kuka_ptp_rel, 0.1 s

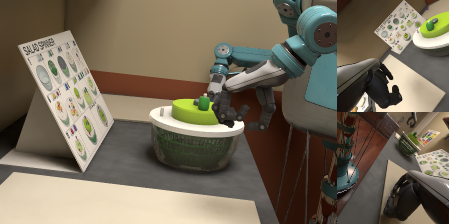R joints -48 8 70 104 86 -88 -90, 16 -499 10, 0 0 -100, 88 47 -1, 12, tips 17 28 107, 18 66 107, 7 44 74. L joints 61 13 -43 74 57 -76 -16, 571 47 175, 0 0 -100, -57 82 0, 10, tips 18 -29 107, 18 -65 108, 7 -44 74. Torso joints 427. Base. Camera 1218 541 402, -67 -70 -25, -74 66 11

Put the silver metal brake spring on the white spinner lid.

R: PTP_REL {A1 0.00, A2 0.02, A3 0.01, A4 0.04, A5 0.00, A6 -0.01, A7 0.06}
L: GRIP(9.8)
